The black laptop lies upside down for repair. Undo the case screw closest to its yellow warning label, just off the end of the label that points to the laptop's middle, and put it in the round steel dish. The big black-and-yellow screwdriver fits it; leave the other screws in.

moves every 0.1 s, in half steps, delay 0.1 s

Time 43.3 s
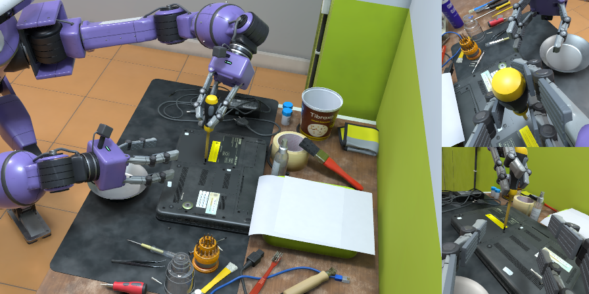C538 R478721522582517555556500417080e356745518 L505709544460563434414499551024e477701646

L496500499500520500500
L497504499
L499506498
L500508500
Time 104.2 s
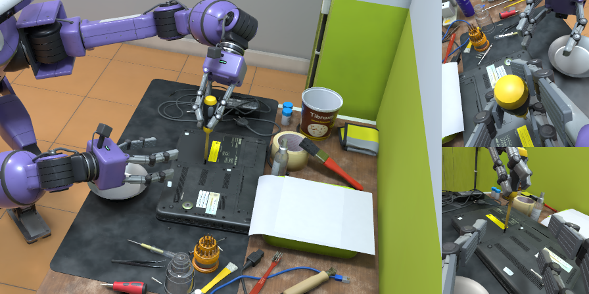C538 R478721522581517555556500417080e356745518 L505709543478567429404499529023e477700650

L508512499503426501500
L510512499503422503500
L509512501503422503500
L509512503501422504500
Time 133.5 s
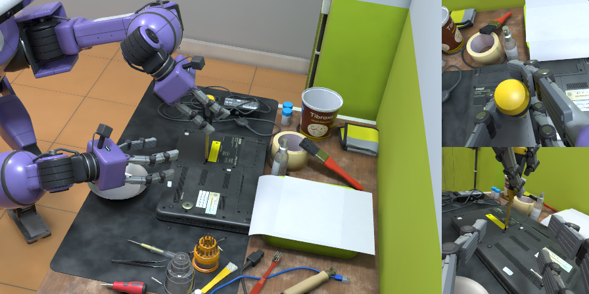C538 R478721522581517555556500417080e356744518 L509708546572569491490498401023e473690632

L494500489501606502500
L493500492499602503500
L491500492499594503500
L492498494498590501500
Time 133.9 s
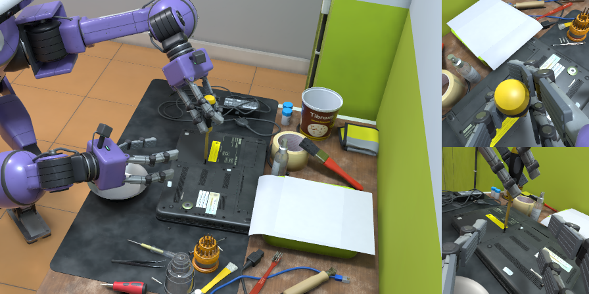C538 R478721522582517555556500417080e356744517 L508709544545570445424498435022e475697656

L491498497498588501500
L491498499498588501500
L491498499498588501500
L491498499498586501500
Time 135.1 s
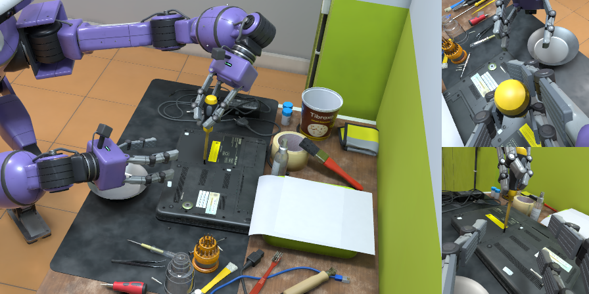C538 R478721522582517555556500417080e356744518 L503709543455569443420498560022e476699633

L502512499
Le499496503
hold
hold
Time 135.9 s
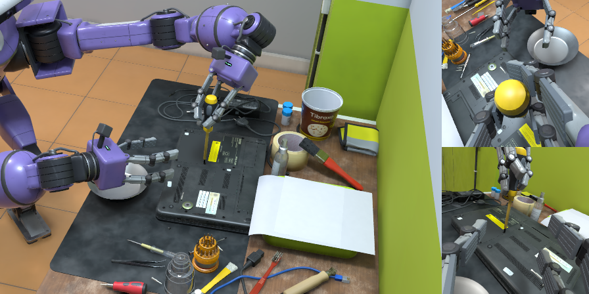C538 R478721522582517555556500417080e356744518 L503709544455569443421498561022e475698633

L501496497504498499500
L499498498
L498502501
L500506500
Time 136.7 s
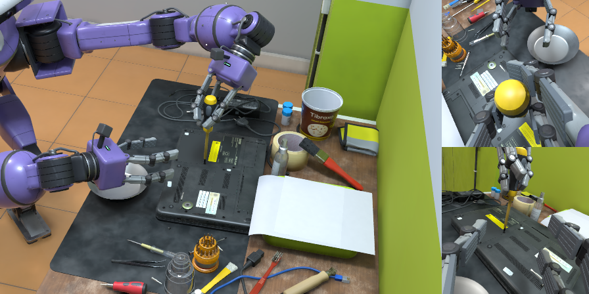C538 R478720522582517555556500417080e356744518 L503709543456571444420498560022e475698632

hold
hold
L501512497502496499500
L503512495502490499500
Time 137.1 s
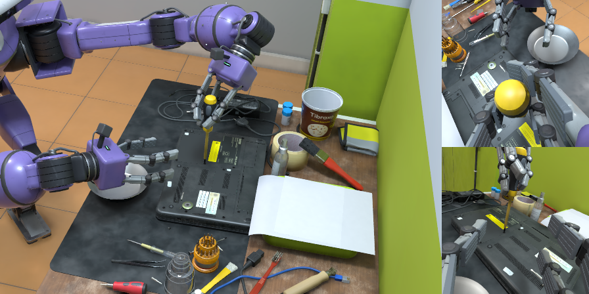C538 R478721522582517555556500417080e356744518 L503709543457571444420498560022e475698632

L505512496503482501500
L507512496503472501500
L508512498500460500500
L508512498500450500500
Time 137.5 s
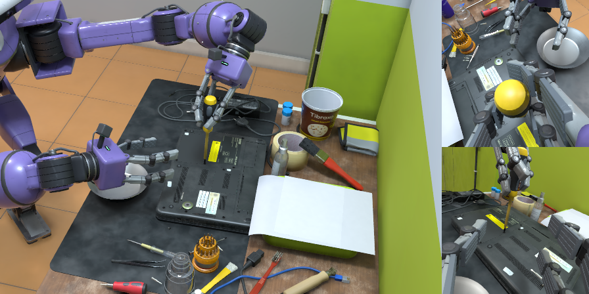C538 R478721522581517555556500417080e357744518 L504709543470571436409498541022e476699644

L511512496503438501500
L511512496503430501500
L513512500501426502500
L513512502501422502500
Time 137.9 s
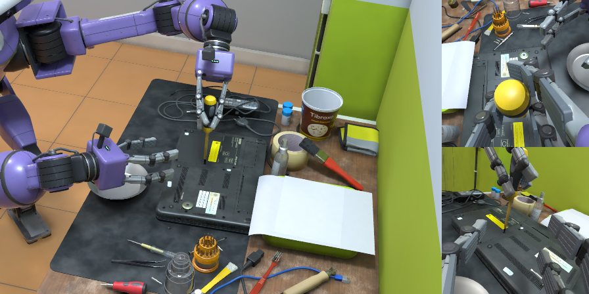C538 R478721522581517555556500417080e357744518 L506709542501571430400498497022e476699655

L513512502503420501500
L511512503503420501500e499488484
L510512505501422502500e500484466
L511512507501420502500e501484443
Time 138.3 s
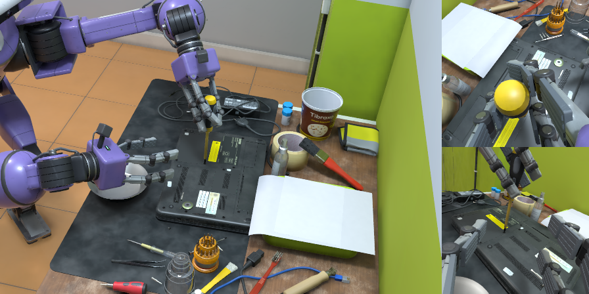C538 R478721523581517556556500417080e357744518 L508709543540571442419498441022e475697657

L511512507503420501500e499482425
L509512508503420501500e493478414
L505512509500420500500
L503512510502424499500
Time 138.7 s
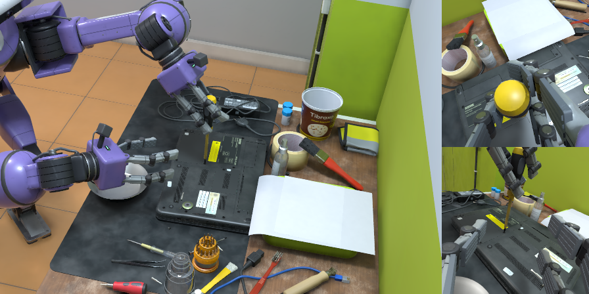C538 R478721523581517555556500417080e357745517 L509709545567571480474497403022e474692638

L502512508502434499500
L502512508500444500500
L502512506500456500500
L501512504502466499500
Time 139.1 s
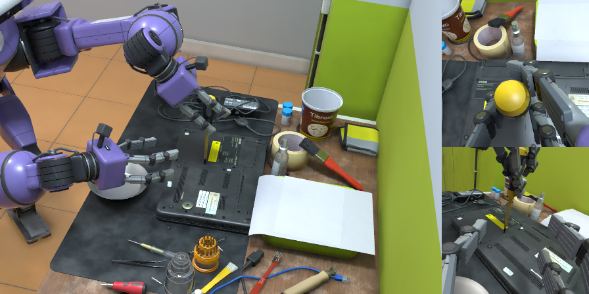C538 R478720522582517555556500417080e357745517 L509709547570571507513497401022e471690624

L501510502502476499500
L503510501501486502500
L503504501501494502500
L502498499e496490499
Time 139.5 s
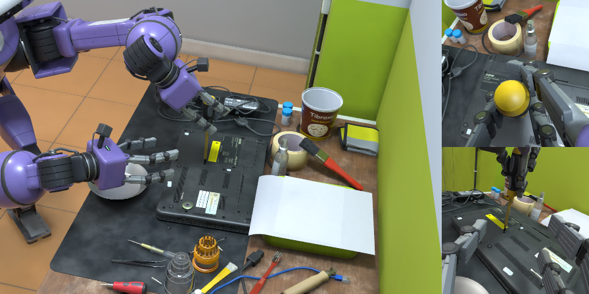C538 R478721522582517555556500417080e356745517 L509709547568571518528497404022e469690617

L502496499500506500500
L502496499500518500500
L501500497500534500500
L500500494500550500500
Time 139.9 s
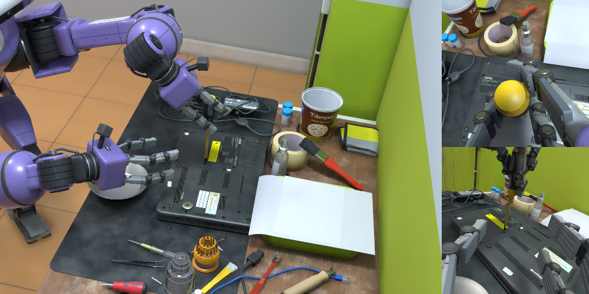C538 R478721522581517555556500417080e357744517 L510708547569571511519498402022e469689619

L501500489500568500500
L498500488499584503500
L496500489499598503500
L494500489501606502500
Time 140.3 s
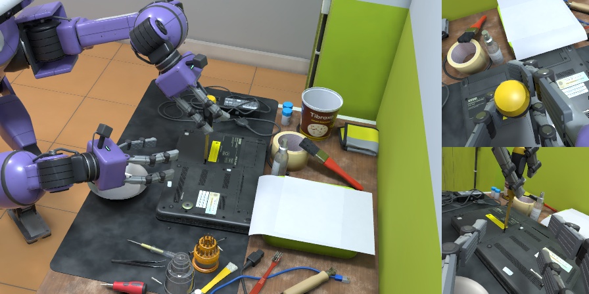C538 R478721522582517555556500417080e356744517 L509709544562571467454498411022e475694644

L491500490501602502500
L489500491499598503500
L490498495498594501500
L492498496498592501500
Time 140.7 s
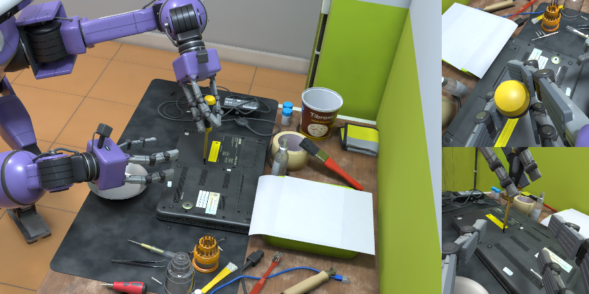C538 R478721522582517555556500417080e356745517 L507709543522572434406498467022e475699658

L491498497498590501500
L489498499498590501500
L490500501498584501500
L492500501501570502500
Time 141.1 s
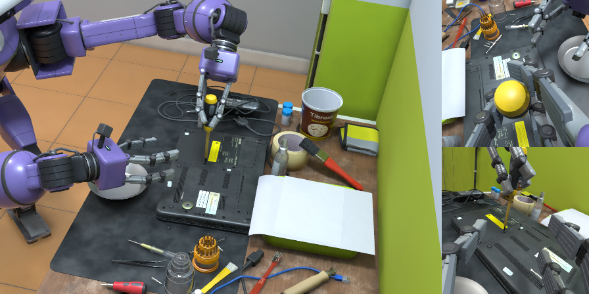C538 R478721522582517555556500417080e356744517 L505708543480571433404498527022e477700651

L492502501502554499500e492486408
L494500500502534499500e487484439
L496500501500518500500
L498504501500508500500
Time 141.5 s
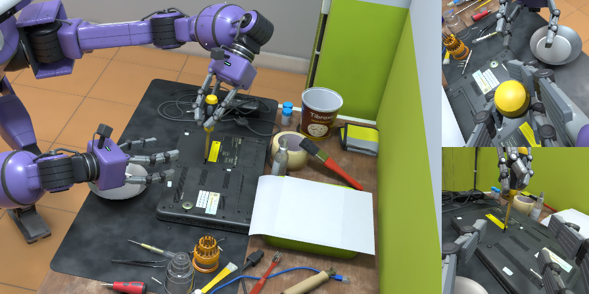C538 R478721522582517555556500417080e356744518 L504708543457571444419498559022e475698633

L500508500
L500510500
L500512500
hold
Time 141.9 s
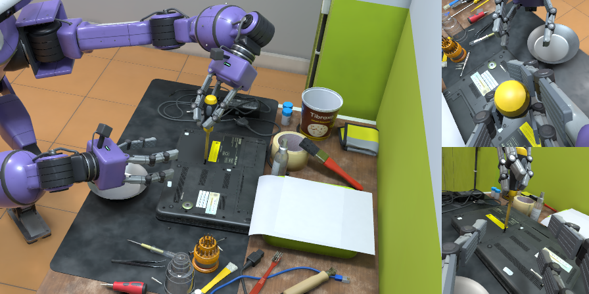C538 R478721522582517555556500417080e356744518 L503709543457571445420499561022e475698632

hold
L501512497503496501500
L501512496504490501500
L503512495503480501500
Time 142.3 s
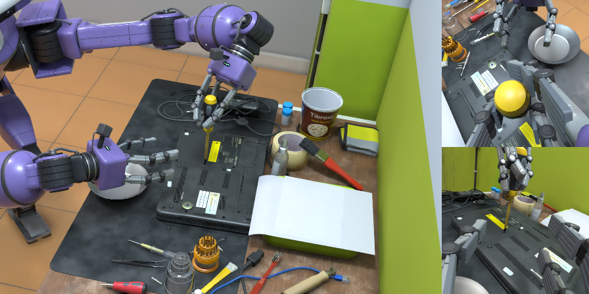C538 R478721522582517555556500417080e356744518 L503709543459572444418499558022e475698634

L505512496503470501500
L508512498501460502500
L508512498501450502500
L510512497503438501500
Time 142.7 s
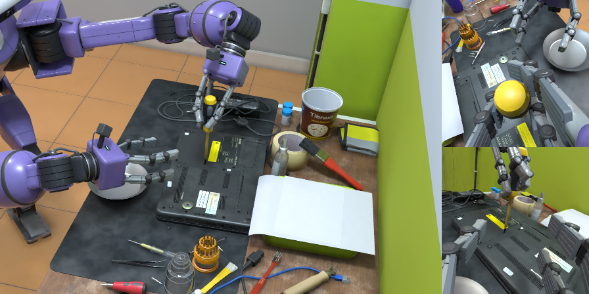C538 R478721522582517555556500417080e356744518 L504709542477571434405499531022e477700648

L511512496503430501500
L513512500501424502500
L513512502501422504500
L513514502501422504500
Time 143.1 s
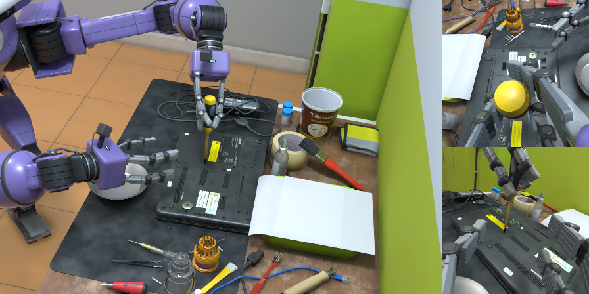C538 R478720523581517555556500417080e356744518 L507709542516571432403498476022e476699659

L511514503503420501500e497484484
L510514505503420501500
L511512507501420502500
L511512507501418502500
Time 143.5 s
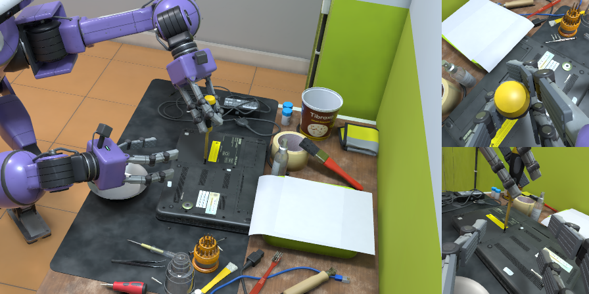C538 R478721522581517555556500417080e357745517 L508709543548572449428498430022e475696655

L509512508501418502500
L507512508500422500500
L505512509500426500500e484480411
L502512508500432500500
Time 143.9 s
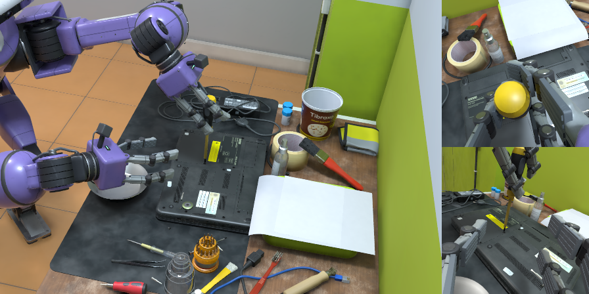C538 R478720523582517555556500417080e357745517 L510709546568572484480497402022e474693637

L500510506502442499500
L502510506500456500500
L502510506500466500500
L501510504500476500500
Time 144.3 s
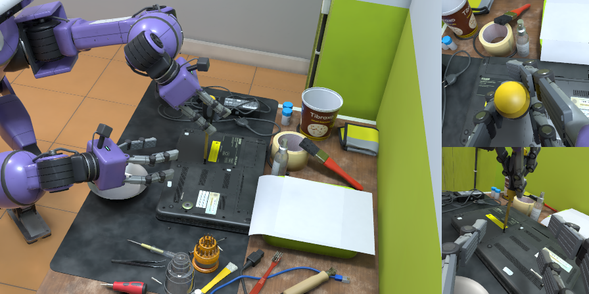C538 R478721522582517555556500417080e356744518 L510709547568572512519498402022e470690621

L500510500502486499500
L502504499500492500500
L503498501500498500500
L502496499500508500500
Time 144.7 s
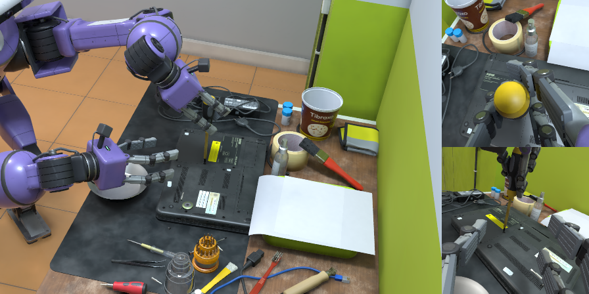C538 R478721522582517555556500417080e356744518 L510709547567572519529498404022e468690617

L501496497499516498500
L501498496500532500500
L502500493498550501500e519502567
L501500491498568501500
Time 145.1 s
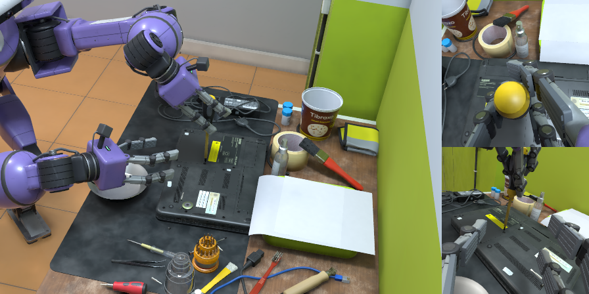C538 R478721522581517555556500417080e357744518 L510709546570571505509498400022e470690622

L498500488501584502500
L496500487501598502500
L492500488499606503500
L491500490499604503500
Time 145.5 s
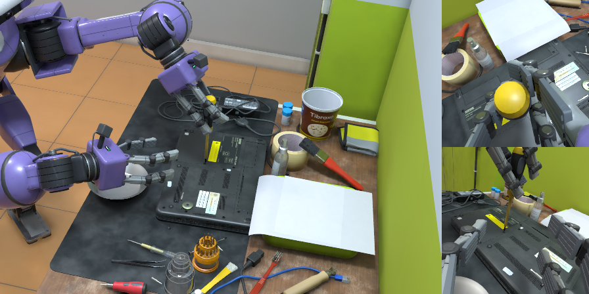C538 R478721522582517555556500417080e356745517 L509709543553572456437499422022e475695649

L489498493499598503500
L490498495499594503500
L491498497498592501500
L489498497498590501500
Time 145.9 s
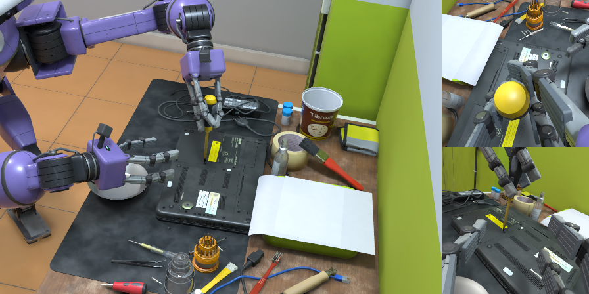C538 R478721522582517555556500417080e356745517 L506709542509573432401498484022e476699657

L487498498498590501500
L489500499498584501500
L492502501500570500500
L492502501500554500500e491482413
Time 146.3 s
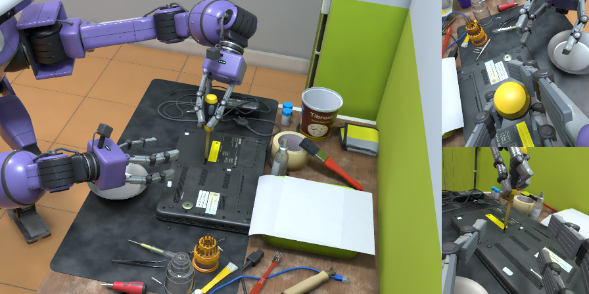C538 R478721522582517555556500417080e356745517 L504709543467571438411498545022e477700640

L492500502502534499500e489484440
L494498502502518499500e492490463
L498506501
L500508500500502500500
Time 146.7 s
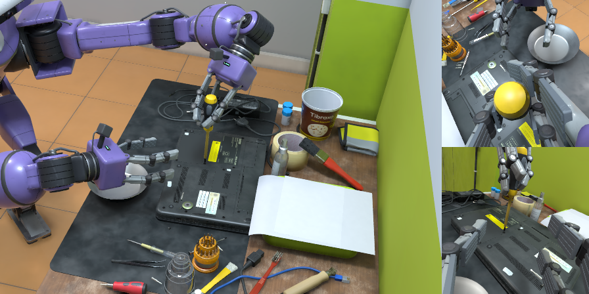C538 R478721522582517555556500417080e356744517 L503709543457572445420498560022e475698632

L501508502
L502512499
hold
hold
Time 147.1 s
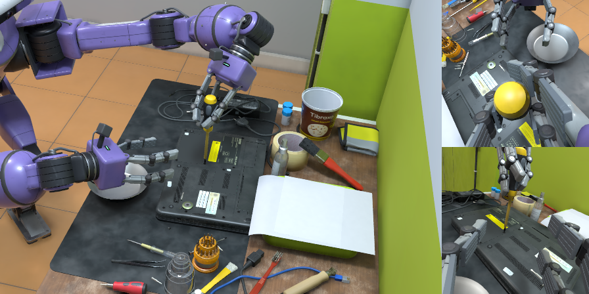C538 R478720523582517555556500417080e356745517 L503709543457571445421499561022e475698632

L501512497503494501500
L503512495502488499500
L505512496502480499500
L507512496503472501500
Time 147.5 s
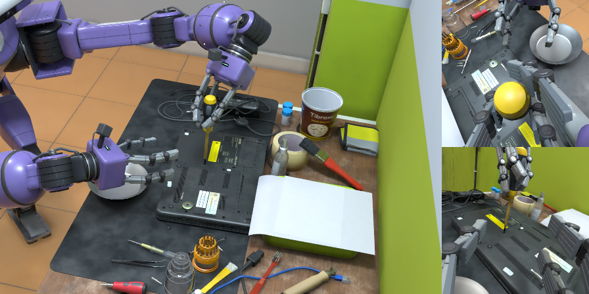C538 R478721523581517555556500417080e357745517 L503709543460572443417499556022e475698634

L507512496503460501500
L509512495503450501500
L512512498501438502500
L514512498501430502500
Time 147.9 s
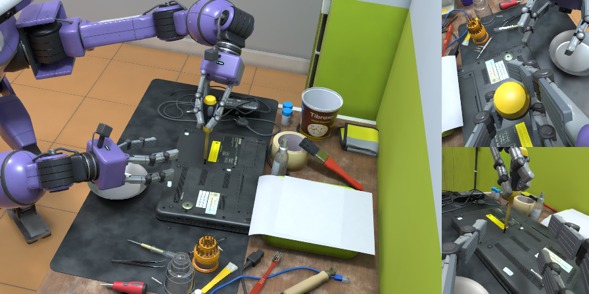C538 R478720522581517555556500417080e357745517 L504709542481572434403498526022e476699647

L513512500503424501500
L513512500503420501500
L513512502500420500500
L514512504500420500500
